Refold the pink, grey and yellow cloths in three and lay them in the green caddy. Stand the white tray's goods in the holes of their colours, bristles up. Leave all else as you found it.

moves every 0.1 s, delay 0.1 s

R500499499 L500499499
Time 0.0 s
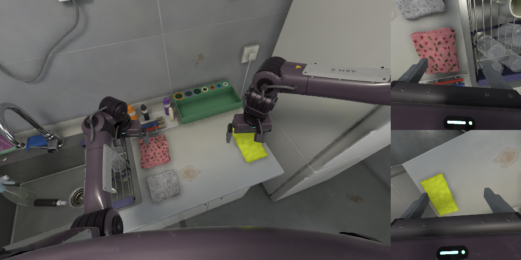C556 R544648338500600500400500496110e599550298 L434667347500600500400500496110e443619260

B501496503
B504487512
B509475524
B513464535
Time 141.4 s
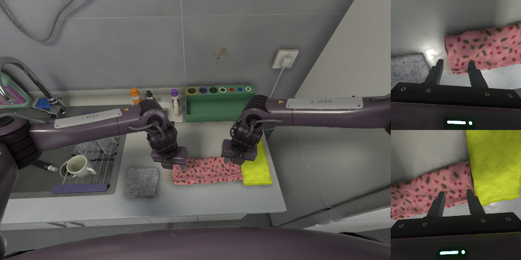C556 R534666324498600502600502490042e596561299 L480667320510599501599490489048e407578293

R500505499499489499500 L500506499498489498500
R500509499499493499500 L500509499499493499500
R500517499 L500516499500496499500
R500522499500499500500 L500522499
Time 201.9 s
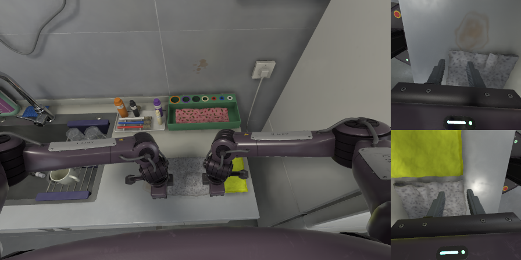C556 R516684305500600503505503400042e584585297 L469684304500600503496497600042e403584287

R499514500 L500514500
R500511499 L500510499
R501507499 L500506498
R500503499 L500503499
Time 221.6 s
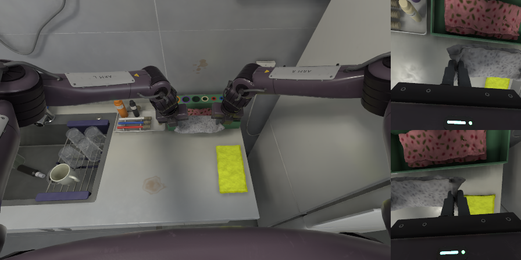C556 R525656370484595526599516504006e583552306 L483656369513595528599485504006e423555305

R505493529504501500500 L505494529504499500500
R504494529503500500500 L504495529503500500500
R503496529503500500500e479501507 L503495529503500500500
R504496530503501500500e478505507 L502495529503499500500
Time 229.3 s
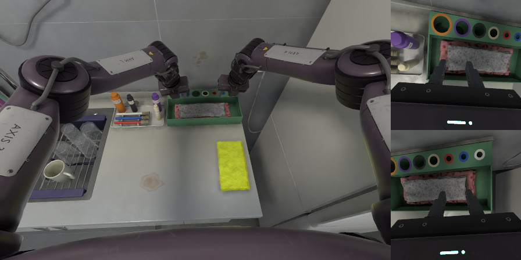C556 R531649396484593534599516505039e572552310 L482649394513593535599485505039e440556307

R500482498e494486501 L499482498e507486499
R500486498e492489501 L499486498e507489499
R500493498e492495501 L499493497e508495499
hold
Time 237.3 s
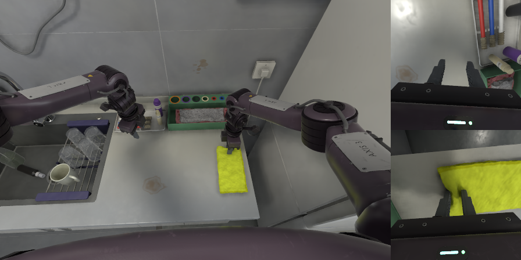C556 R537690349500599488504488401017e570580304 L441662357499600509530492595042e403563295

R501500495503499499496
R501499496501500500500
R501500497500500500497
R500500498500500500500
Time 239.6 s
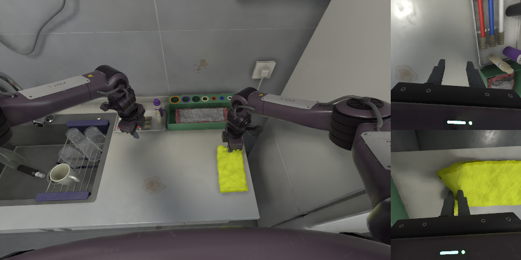C556 R536678345500600498514498401007e583573302 L441662357499600509530492595042e402563295

R495475495504487500500
R493476496504485500500
R493478496503485500500
R493480496503485500500
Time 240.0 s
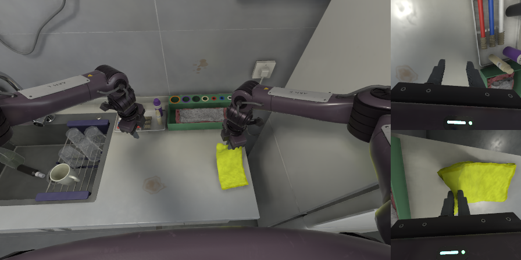C556 R534669344500600503532503405007e587567302 L441662357499600509530492595042e403563295

R494481497503485500500
R494483497502485500500
R494484497502485500500
R494485497502485500500
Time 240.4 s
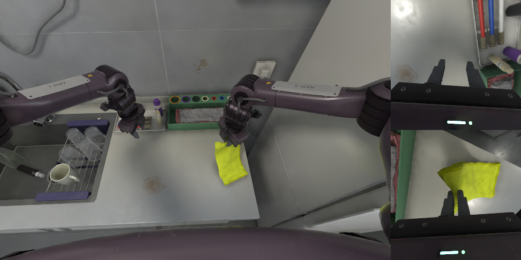C556 R531660343499600507556506417007e589562302 L441662357499600509530492595042e403563295

R494486497501485500500
R494487498501485499500
R494487498501485499500
R495488498501485500500e499489502
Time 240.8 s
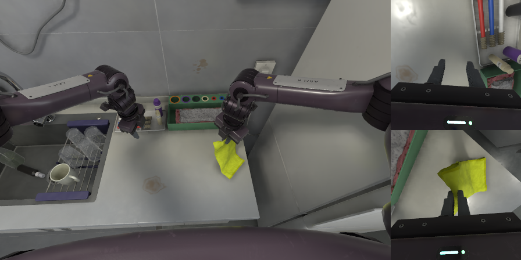C556 R528655342498600508574507433007e589559303 L441662357499600509530492595042e403563295

R495488498502485500500
R495488498502485500500
R496489497501485500500
R496490498501485499500
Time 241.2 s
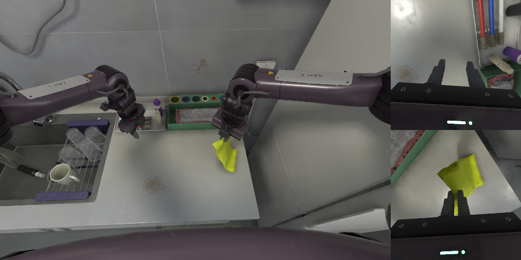C556 R526651342496599509586508449007e590554303 L441662357499600509530492595042e403563295

R496490498501485499500
R496490498501485499500
R497491498501485499500
R497492498501485499500
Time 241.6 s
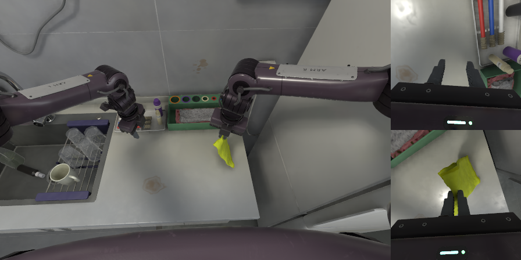C556 R524646342495599510596507474006e589551303 L441662357499600509530492595042e403563295

R497491498501485499500
R496491498501485499500
R497493499500486499500
R498494499500488499500
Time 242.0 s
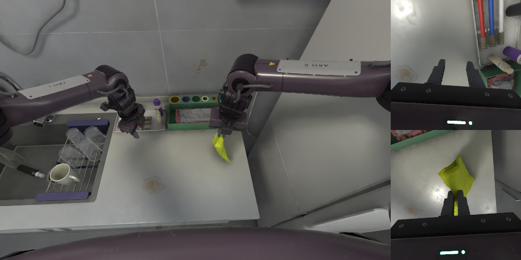C556 R523643341495599509600506495006e589549304 L441662357499600509530492595042e403563295

R498495499501490499500
R499497498501492500500
R500498498500496500500
hold
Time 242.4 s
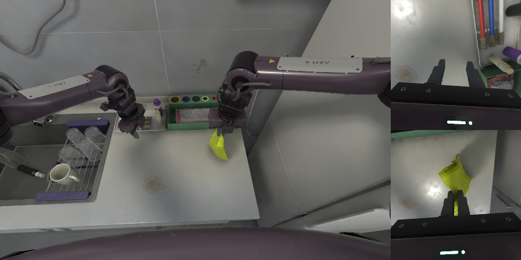C556 R522642341494599509600505505006e588548304 L441662357499600509530492595042e403563295

hold
hold
hold
hold
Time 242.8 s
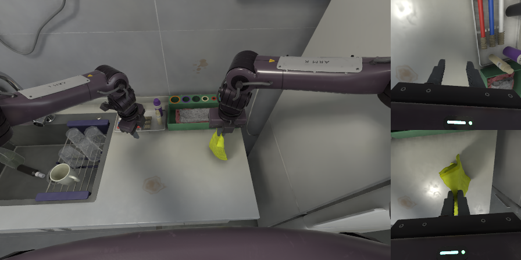C556 R522642341494599509600505505006e588548304 L441662357499600509530492595042e403563295

hold
hold
hold
R500495498497500500500
R498491497494499500500
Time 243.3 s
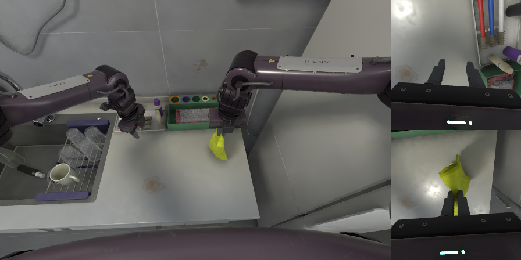C556 R522641341494600508600505504006e588548304 L441662357499600509530492595042e403563295

R495491497492499500500e487494506
R490495496491500501500e483490507
R483501496492500502500e479494508 Le505498504
R476507496495499503500e479502509
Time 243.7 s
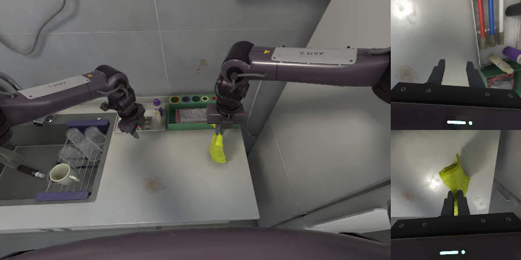C556 R517639340493600495600508504006e582544307 L441661357499600509530492595042e403562295

R475513497498499503500
R478517497499500503500
R480518497500500503500
R481519498500500504500
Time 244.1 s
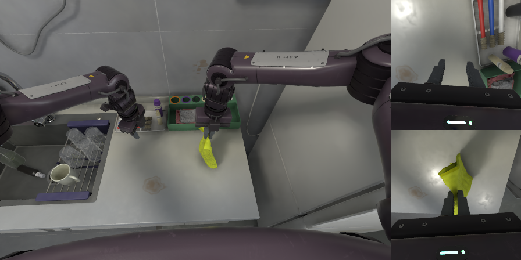C556 R507647339488599492599512505006e574550309 L441663357499600509530492595042e403562295

R482520498501500504500
R482520498502501503500
R483520498502501503500
R483520498502500503500
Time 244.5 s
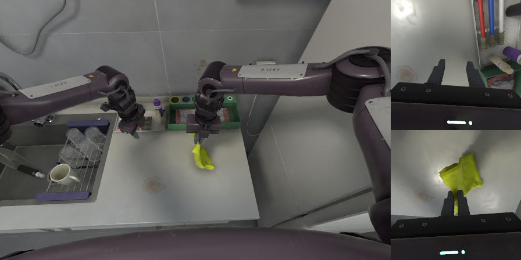C556 R499656339484599494599516504006e569556310 L441663357499600509530492595042e403562295

R483520498502500504500
R483520497501500504500
R483520498502500504500
R483520498502500504500
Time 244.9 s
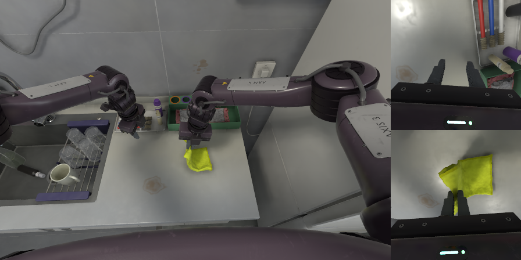C556 R492665339479598495598521505006e564563310 L441663357499600509530492595042e403562295

R483520497502501504500
R482519497502501504500
R482519498502500503500
R482518498501500503500
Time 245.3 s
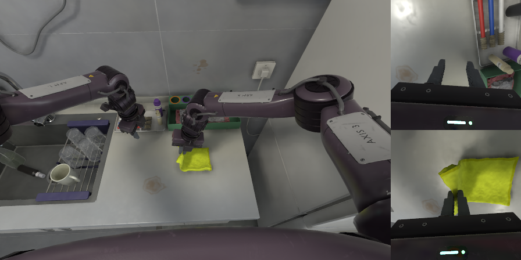C556 R482675338473596498596527505006e558570309 L441663357499600509530492595042e403562295

R484517498500500503500
R486515498500500503500
R488511499
R492508498501500502500
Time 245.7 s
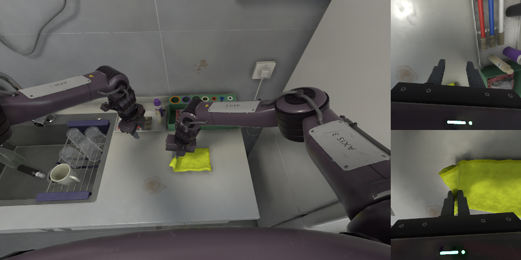C556 R475683338470595498595530505006e552576307 L441663357499600509530492595042e403562295

R496504498
hold
hold
hold
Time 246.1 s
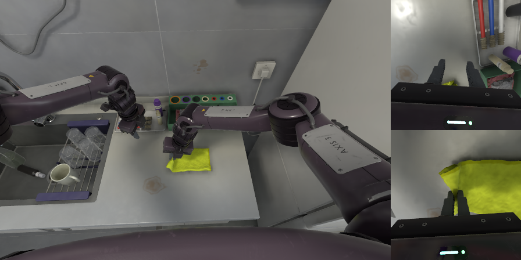C556 R474684338469595499595531505006e551577307 L441663357499600509530492595042e403562296

hold
R501499500
R502499500
hold
hold
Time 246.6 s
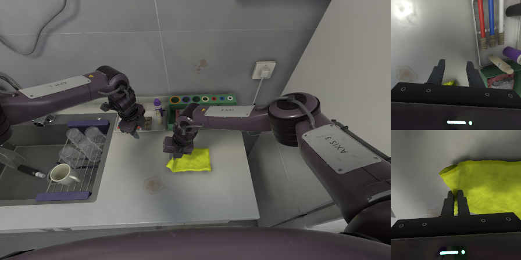C556 R474684338469595499595531505006e551577307 L441663357499600509530492595042e403562295

hold
R499503498499501500500
R498506498
R498507497
R499505498500500500512
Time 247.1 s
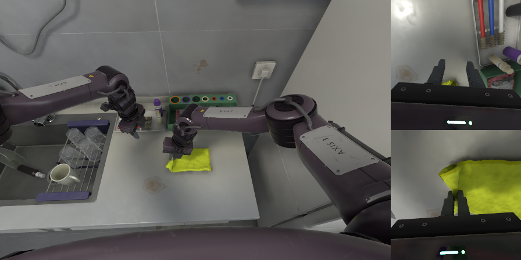C556 R473686338469595498595531504006e549578306 L441663357499600509530492595042e403562295

R499502498
R498499499501500500524
R496497499
R495495498500500500528
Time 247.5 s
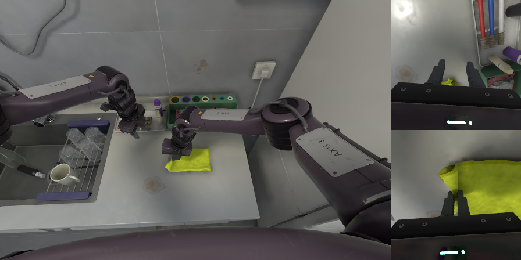C556 R472687338469595499595531504012e547579306 L441663357499600509530492595042e403562295

R496492498
R497488499500500500504
R501482499500500497500
R506476500500501494503
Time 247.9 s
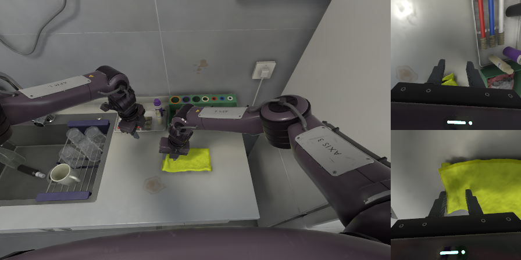C556 R470682338471596498596529504037e547576307 L441663357499600509530492595042e403562295

R511473502499505492500
R516475504498510492500
R512485502499507495500
R505495499
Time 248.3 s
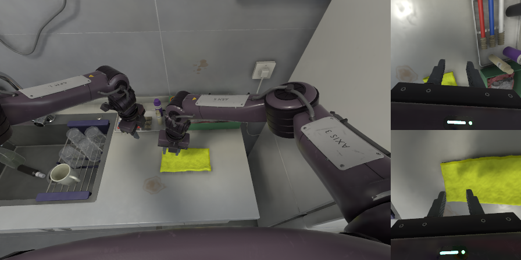C556 R475672339480598499598519494040e548570309 L441663357499600509530492595042e403562296

hold
hold
hold
hold
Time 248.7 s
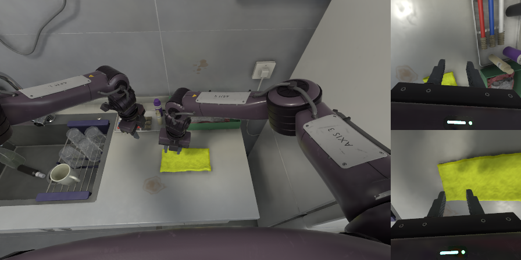C556 R475672339481598499598519494040e548570309 L441663357499600509530492595042e403562295

R506499500499503499500 L502500498500499500500
R512500501499507499500e502498502 L504502497
R517500502499509498500e508498501 L505503497499498500500
R520499503499511498500 L506503497499497500500
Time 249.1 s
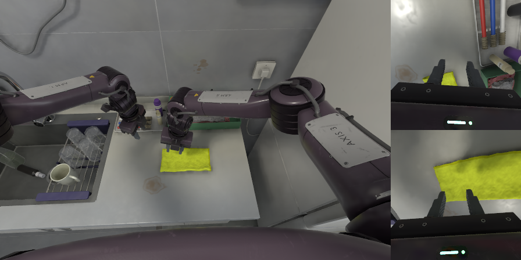C556 R480671340484599500597516483040e550569309 L443663357499600508527493596042e404563296

R522500503498513497500 L507503497499496500500
R523501503498514497500 L508505496499496500500
R522501503498515497500 L509505496499496499500
R521501503498515496500 L509505495499496499500
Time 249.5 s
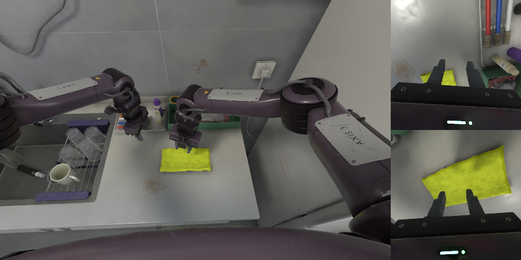C556 R489672342487599500593512464040e556570309 L445666356500600506522494597042e406565297

R519500503498515496500 L508505495499496500500
R517500503499515497500 L508505496499496500500
R517501503499515497500 L510505496499496500500
R516502503498515498500 L511505495499496500500
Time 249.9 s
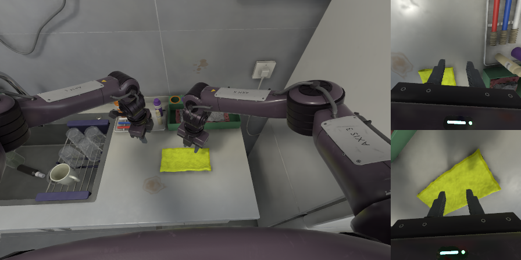C556 R497673344493600499581505441040e559571309 L450669354500600504515496599042e409567298

R515502503499515498500 L510505495499497500500
R515503502499514498500 L511505495499497500500
R514503502499514498500 L511505496499496500500
R513503503499515498500 L511506496499496500500
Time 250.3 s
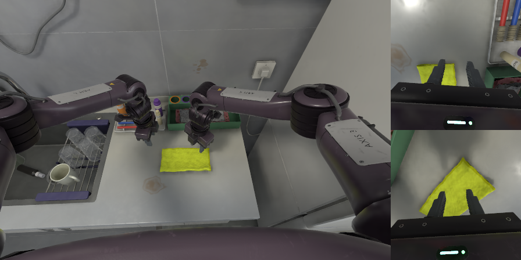C556 R503674345496600499565502424040e561572308 L454671353499600503509498600042e412569298

R512503503499515498500 L512506495499496500500
R511503502499515498500 L512505495499496500500
R510504502499515498500 L512505496499496500500
R509504502498515498500 L511506496499496500500
